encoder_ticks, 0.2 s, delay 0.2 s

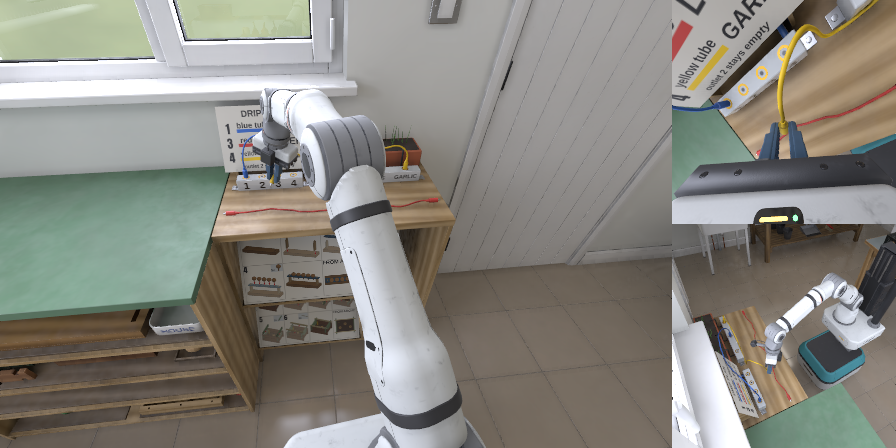R joints -11 42 62 8 62 45, 758 167 97, 20 17 -96, -57 -78 -26, 12. Torso joints 307. Camera 6 134 566, 73 -14 -66, -19 -98 0
1920,2530,2753,2141,2758,2557,12,307

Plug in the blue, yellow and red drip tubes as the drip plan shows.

1917,2505,2822,1972,2559,2455,0,307
